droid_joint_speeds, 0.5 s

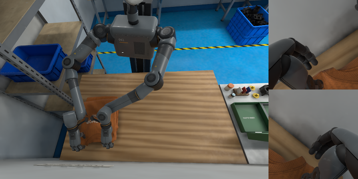R joints 60 49 -72 69 61 -33 29, 757 -234 87, 9 3 -100, 96 27 9, 43, tips 17 13 123, 26 73 125, 6 72 125, -15 73 121. L joints 79 11 -94 58 43 -64 98, 708 -66 89, 10 3 -100, -96 -25 -10, 34, tips 17 -22 123, 26 -72 125, 6 -72 125, -15 -72 121. Torso joints 643. Base. Camera 746 192 957, -45 -17 -87, -21 97 -8

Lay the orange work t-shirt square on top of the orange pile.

[0.04, 0.27, 0.00, 0.36, 0.05, -0.15, 0.08, 0.58, -0.001, 0.008, 0.001, 0.000, 0.000, 0.000, 0.000, 0.002, 0.000, -0.001, 0.002, 0.000, 0.06, 0.22, 0.12, 0.43, 0.03, -0.19, -0.01, 0.57, 0.000, 0.005, 0.000, -0.001, -0.004, 0.000, 0.000, -0.007, 0.000, 0.000, -0.005, 0.000, 0.003, 0.000, 0.000, 0.000]
